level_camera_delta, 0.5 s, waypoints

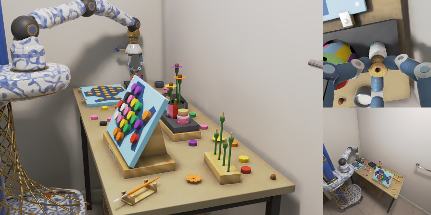R -160 441 2099, -3 100 0, 44 1 90, 19, tips 0 -17 146, 17 9 146, -14 8 146. Base. Camera 535, 0 30 95, 100 1 0

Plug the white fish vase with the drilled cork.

R500500500500500500486t500499500i500499500m501500500 B500500500
